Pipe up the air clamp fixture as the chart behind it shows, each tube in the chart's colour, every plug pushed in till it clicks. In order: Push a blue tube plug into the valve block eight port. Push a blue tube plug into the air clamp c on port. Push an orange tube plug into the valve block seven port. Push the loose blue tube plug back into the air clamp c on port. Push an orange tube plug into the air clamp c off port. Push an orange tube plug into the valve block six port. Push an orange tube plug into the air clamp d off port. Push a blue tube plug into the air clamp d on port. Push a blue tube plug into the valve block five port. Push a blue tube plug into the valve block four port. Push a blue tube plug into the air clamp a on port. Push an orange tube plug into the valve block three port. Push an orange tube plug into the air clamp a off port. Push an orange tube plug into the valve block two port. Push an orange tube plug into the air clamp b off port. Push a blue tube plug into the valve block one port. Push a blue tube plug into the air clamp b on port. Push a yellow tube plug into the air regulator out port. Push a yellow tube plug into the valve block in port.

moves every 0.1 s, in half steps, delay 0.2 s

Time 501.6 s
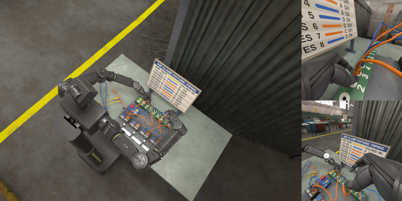C564 R554803370447582522539500592014t512521604i513558605m505536562r492534556l482532550e515779289 L531890429514571430402502482002t516471604i513451605m506462553r492464547l482465542e433833458

L496506499
L496506499t501474488
L496504499
hold
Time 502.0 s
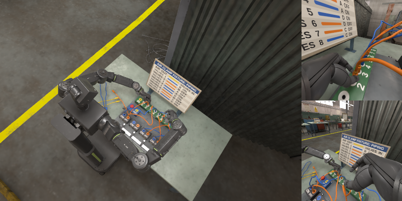C564 R554803370447582522539500592014t512521604i513558605m505536562r492534556l482532550e515779289 L531892429514571430402502482002t516471604i513451605m506462553r492464547l482465542e433834458

hold
hold
L497498500
L496492499
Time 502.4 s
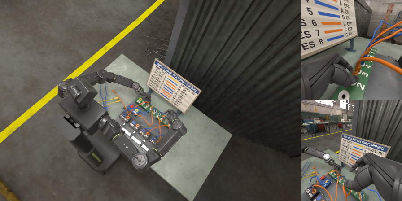C564 R553803370447582522539500592014t512521604i513558605m505536562r492534556l482532550e515779289 L531892429514570430402502482002t516471604i513451605m506462553r492464547l482465542e433835457

L496490499
L497488500
L497490500
Lt500474488i505526487
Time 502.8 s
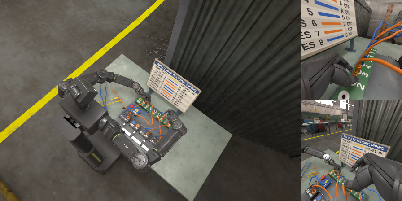C564 R554803370447582522539500592014t512521604i513558605m505536562r492534556l482532550e515779289 L531891429514571430402502482002t515471604i513450605m506462553r492464547l482465542e433834458

hold
hold
hold
hold
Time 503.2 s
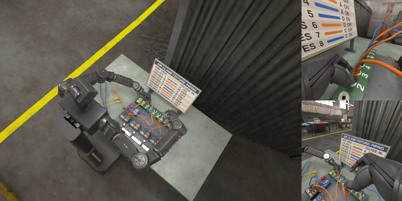C564 R554803370447582522539500592014t512521604i513558605m505536562r492534556l482532550e515779289 L531890429514571430402502482002t512471604i513450605m506462553r492464547l482465542e433833458

Lt507475489i505527486
hold
hold
L499496499492498509500e505508489
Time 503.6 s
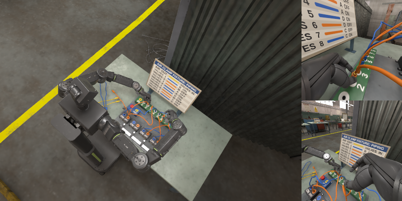C564 R554803370447582522539500592014t512521604i513558605m505536562r492534556l482532550e515779289 L531890429514571430402502482002t509470604i514450605m506462553r492464547l482465542e433833458

L501496501482494516500
L501496501479494519500t508474488i505526486
L500496503483494517500
L499496501489496512500
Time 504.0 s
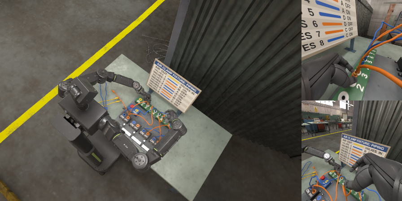C564 R554803370447582522539500592014t512521604i513558605m505536562r492534556l482532550e515779289 L531890429513569429402499482002t510471604i514450605m506462553r492464547l482465542e433834457

hold
hold
hold
hold
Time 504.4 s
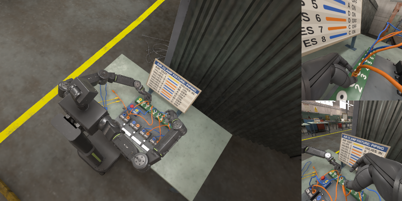C564 R554803370447582522539500592014t512521604i513558605m505536562r492534556l482532550e515779289 L532890429509563423403488479002t511471604i513450605m506462553r492464547l482465542e435834455

L497502500
L496504502
L496506502t508474488i505525487
L496504502
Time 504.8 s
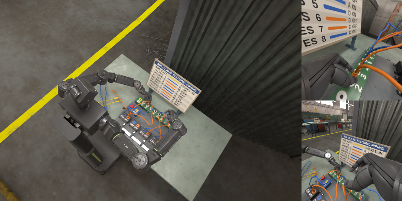C564 R554803370447582522539500592014t512521604i513558605m505536562r492534556l482532550e515779289 L532890429509563423403488479002t511471604i513450605m506462553r492464547l482465542e435834455

L497504500
L497506500
L497506500
L496506499
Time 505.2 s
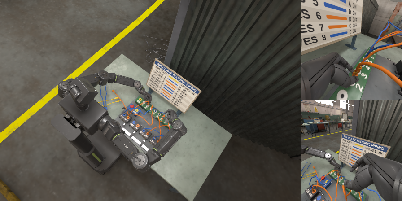C564 R554803370447582522539500592014t512521604i513558605m505536562r492534556l482532550e515779289 L532891430509563423403488479003t514471604i513451605m506462553r492464547l482465542e435835454

L496504499t503473488
hold
hold
hold
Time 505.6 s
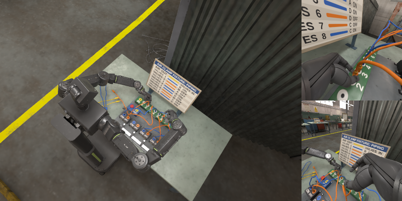C564 R554803370447582522539500592014t512521604i513558605m505536562r492534556l482532550e515779289 L532892430509563423403488479003t516472604i514451605m506462553r492464547l482465542e436836453

L496496499t501473488i505525487
L496490499
L496488499
L496488499
L497490500
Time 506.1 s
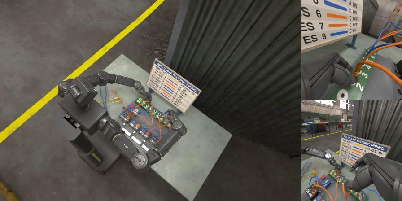C564 R554803370447582522539500592014t512521604i513558605m505536562r492534556l482532550e515779289 L532892430509563423403488479003t515472605i513451605m506462553r492464547l482465542e435836454

hold
hold
hold
hold
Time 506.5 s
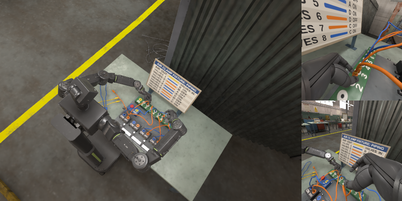C564 R554803370447582522539500592014t512521604i513558605m505536562r492534556l482532550e515779289 L532890430509563423403488479003t514472605i513451605m506462553r492464547l482465542e435835455

L496498499
hold
hold
hold
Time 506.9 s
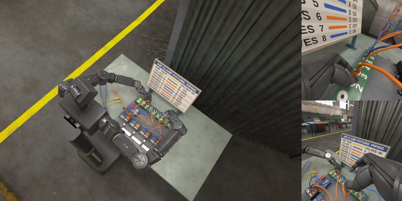C564 R554803370447582522539500592014t512521604i513558605m505536562r492534556l482532550e515779289 L532890430509563423403488479003t513472605i513451605m506462553r492464547l482465542e435835455

hold
hold
hold
hold
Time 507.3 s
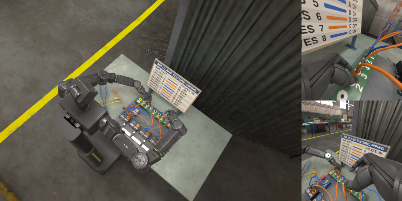C564 R554803370447582522539500592014t512521604i513558605m505536562r492534556l482532550e515779289 L532890430509563423403488479003t513472605i513451605m506462553r492464547l482465542e435835455

hold
hold
hold
L500500500
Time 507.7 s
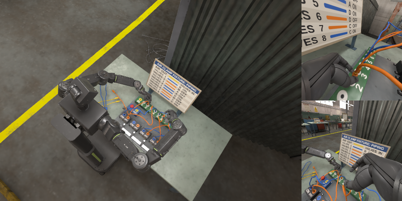C564 R554803370447582522539500592014t512521604i513558605m505536562r492534556l482532550e515779289 L532890430509563423403488479003t513472605i513451605m506462553r492464547l482465542e435835455

L503500500
L503502500
L501502499
L499504499
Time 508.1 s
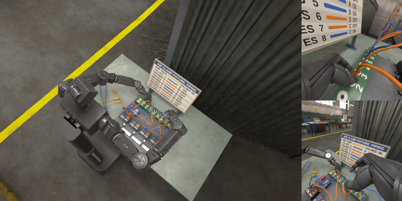C564 R554803370447582522539500592014t512521604i513558605m505536562r492534556l482532550e515779289 L532890430509563423403488479003t513472605i513451605m506462553r492464547l482465542e436835454

L499506499
L496506499
L496506499
hold
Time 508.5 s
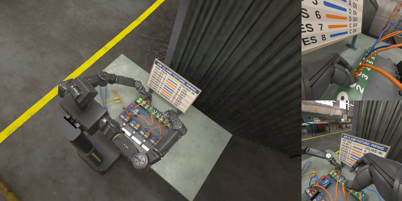C564 R554803370447582522539500592014t512521604i513558605m505536562r492534556l482532550e515779289 L533891430509563423403488479003t512472605i513451605m506462553r492464547l482465542e437836452

hold
hold
L497500500
hold
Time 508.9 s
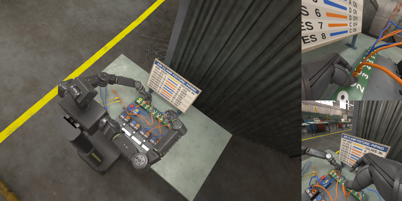C564 R554803370447582522539500592014t512521604i513558605m505536562r492534556l482532550e515779289 L533892430509563423403488479003t513472605i513451605m506462553r492464547l482465542e437836452

hold
hold
L493500499501500490500t503472487
L489500500500498483500
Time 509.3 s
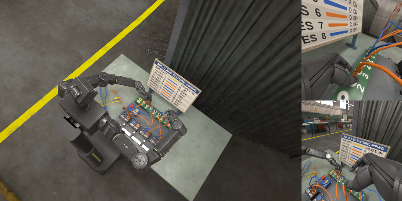C564 R554803370447582522539500592014t512521604i513558605m505536562r492534556l482532550e515779289 L533892430509563423403488479003t513472605i513451605m506462553r492464547l482465542e437836452

L487506499500498483500
L489512500
L492516500
L494522497
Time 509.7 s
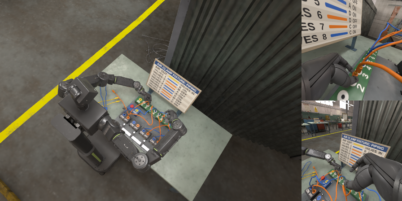C564 R554803370447582522539500592014t512521604i513558605m505536562r492534556l482532550e515779289 L532893430513562423402494479003t513472605i513451605m506462553r492464547l482465542e434838453

L496522496
L494524497
hold
hold
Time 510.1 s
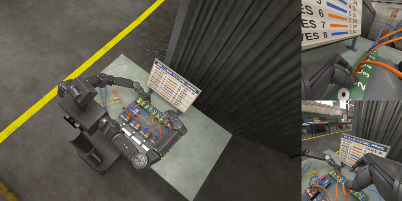C564 R553803370447582522539500592014t512521604i513558605m505536562r492534556l482532550e515779289 L532894430515562423402496479003t515472605i513451605m506462553r492464547l482465542e434841452

L494512497
hold
L494512497t500472487
hold
hold
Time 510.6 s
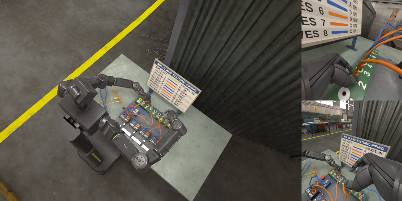C564 R553803370447582522539500592014t512521604i513558605m505536562r492534556l482532550e515779289 L532896430515562423402497478002t515471604i514451605m506462553r492464547l482465542e434841451

L496500499
L496490499
L497488497
Lt502472487
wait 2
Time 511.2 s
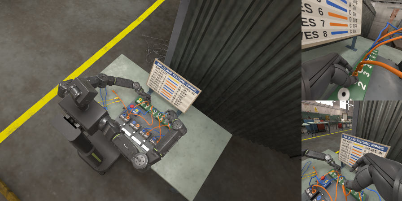C564 R554803370447582522539500592014t512521604i513558605m505536562r492534556l482532550e515779289 L532895430515562423402496478003t513472604i513451605m506462553r492464547l482465542e434841452

hold
Lt505472487
L494496500t502485495i502514495
L494498500t501500500i500501500
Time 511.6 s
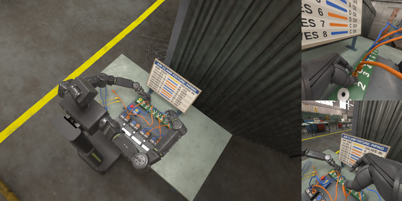C564 R554803370447582522539500592014t512521604i513558605m505536562r492534556l482532550e515779289 L532895430514562423402496478003t512471604i513451605m506462553r492464547l482465542e433841452

L494494503t500501500i500499500
L495490509t500501500i500499500
L493482519t500502499i500499499
L491472530t500502499i500498499
L486448544t500507500i500494500m500502503r500500502l500501503
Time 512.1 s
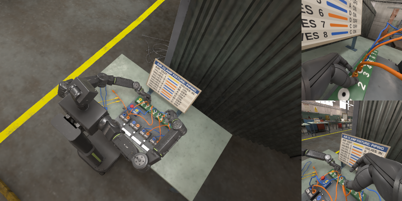C564 R554803370447582522539500592014t512521604i513558605m505536562r492534556l482532550e515779289 L532894430514562423402496478006t512474605i513448605m506462553r492464547l482465542e433840453

L479416563499500499500t500505500m500501503r500501503
L454402578487498496500m499501506r500502506l500502505
L417416581469494492500t500501500m499500505l500500503
L380440580456492488500m500500505r500500503l500500502e370520570
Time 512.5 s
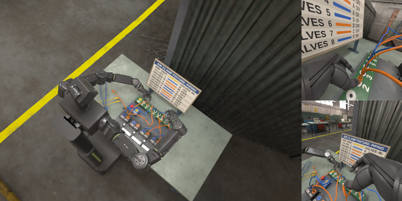C564 R554803370447582522539500592014t512521604i513558605m505536562r492534556l482532550e515779289 L531889435515562423402496478011t512478604i513445605m506463555r492464548l482465544e430836458

L355458572454490487500m500500502r500500502l500500501
L345462565464488488500m500500502r500500502l500500501
L343456561476488491500
L346448558489488495500l501500501
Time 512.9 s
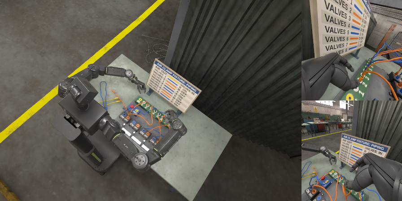C564 R554803370447582522539500592014t512521604i513558605m505536562r492534556l482532550e515779289 L515875450521546414403496474014t512480604i513442605m505464561r492466554l481466548e411837471

L347440556497488497500m500500501l501501502
L349436555503488500500
L350434554504490501500
L350434554507490501500
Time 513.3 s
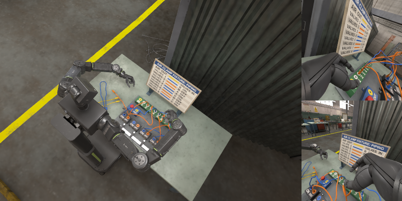C564 R554803370447582522539500592014t512521604i513558605m505536562r492534556l482532550e515779289 L490867460530537412406498467014t512480604i513442605m505464562r492466555l482467549e383836477

L350434554506490503500
L350434554509490503500
L350434554509490503500
L350434554509490503500
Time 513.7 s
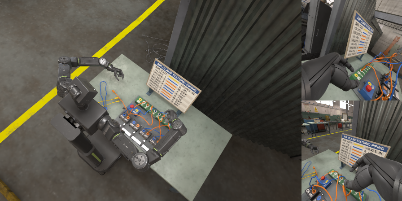C564 R554803370447582522539500592014t512521604i513558605m505536562r492534556l482532550e515779289 L466856469536540416408498460014t512480604i513442605m505464562r492466555l482467550e358827477

L351434552506490503500
L353432553506490503500
L353432553506488503500
L352434555509488505500
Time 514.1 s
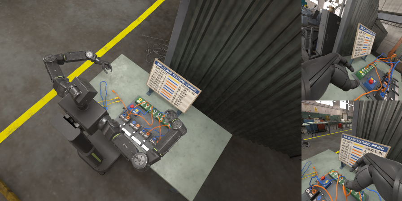C564 R553802370447582522539500592014t512521604i513558605m505536562r492534556l482532550e515779289 L442845479541545421412499453014t512480604i513442605m505464562r492466555l482467550e338815469

L352436555511488505500e436432434
L349444555520488511500e446442435
L350458554530488518500
L364476548539490526500
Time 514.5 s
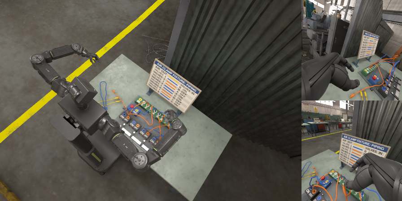C564 R553802370447582522539500592014t512521604i513558605m505536562r492534556l482532550e515779289 L418835488546550426415499447014t512480604i513442605m505464562r492466555l482467550e325802459

L388496537543492530500
L419508525540494530500
L444512518533496526500
L465510511523498519500
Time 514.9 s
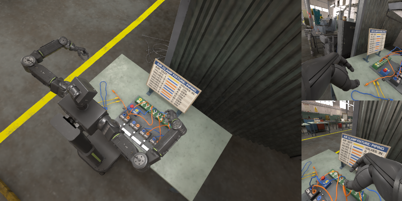C564 R553802370447582522539500592014t512521604i513558605m505536562r492534556l482532550e515779289 L396830497543568441419500441014t512480604i513442605m505464562r492466555l482467550e318794448

L480506506
L490502502507500504500
hold
hold
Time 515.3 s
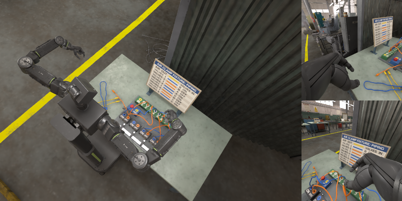C564 R553802370447582522539500592014t512521604i513558605m505536562r492534556l482532550e515779289 L389832499535581453420500440014t512480604i513442605m505464562r492466555l482467550e316791444

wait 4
L501500499
hold
hold
hold
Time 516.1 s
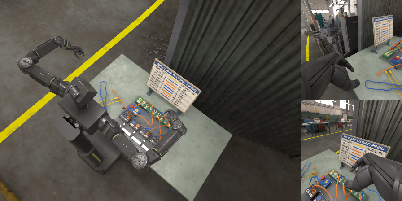C564 R553802370447582522539500592014t512521604i513558605m505536562r492534556l482532550e515779289 L388833500535582454420500440014t512480604i513442605m505464562r492466555l482467550e316791444

B499500500
B492500500
B479501500
B464501499
B452502499
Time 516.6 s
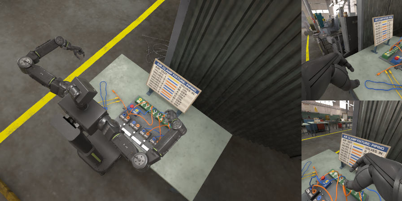C564 R553803370447582522539501592014t512521604i513558605m505536562r492534556l482532550e514779288 L388833500534582454420500440014t512480604i513442605m505464562r492466555l482467550e315791443

B445502499
B443502499
B446502499
B453502500
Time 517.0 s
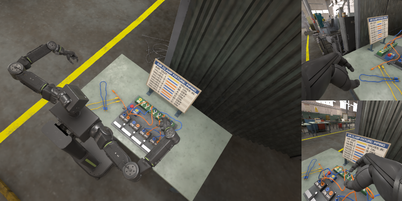C564 R540802354447582522539500592014t512521604i513558605m505536562r492534556l482532550e501779273 L375832484535582454420501440014t512480604i513442605m505464562r492466555l482467550e302790428

B465501500
B479500500
hold
hold
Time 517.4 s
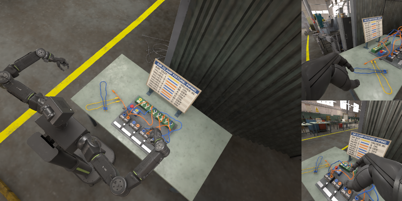C564 R526802338447582523539500592014t512521604i513558605m505536562r492534556l482532550e489779258 L362832468535582454420501440014t512480604i513442605m505464562r492466555l482467550e290791414

hold
hold
hold
hold
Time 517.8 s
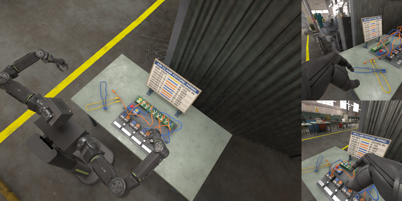C564 R527803338447582522539500592014t512521604i513558605m505536562r492534556l482532550e488779256 L362833468534582454420500440014t512480604i513442605m505464562r492466555l482467550e289791412

hold
hold
hold
R481506518503498500500
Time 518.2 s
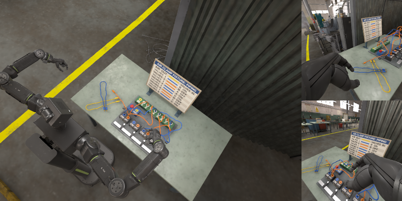C564 R526802337447582522539500592014t512521604i513558605m505536562r492534556l482532550e487779256 L361832467535582454420501440014t512480604i513442605m505464562r492466555l482467550e289791412

R456512535507494501500
R423520562513490501500e503526491
R398526582516488501500
R384530597518486501500
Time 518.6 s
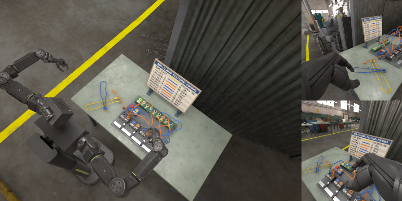C564 R524803340447582523538499592014t512521604i513558605m505536562r492534556l482532550e487779256 L362833467534582454420500440014t512480604i513442605m505464562r492466555l482467550e289791412

R377532601520484502500
R374534604521484504500
R374534604521484504500
R374534604520484505500
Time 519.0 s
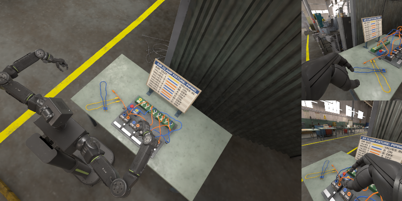C564 R506808355445579526531491595014t512520604i513558605m505536562r492534556l482532550e490784256 L362833467534582454420500440014t512480604i513442605m505464562r492466555l482467550e289791412

R374534604520484505500
R376536606520484505500
R382540608521486506500
R393550614521492506500
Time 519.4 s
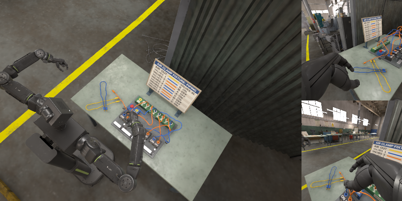C564 R486814372441575528522482596014t512520604i513558605m505536562r492534556l482532550e499795264 L362833467534582454420500440014t512480604i513442605m505464562r492466555l482467550e289791412

R406562618520500508500
R426580620519508506500
R444594618516516507500
R464606614513522507500
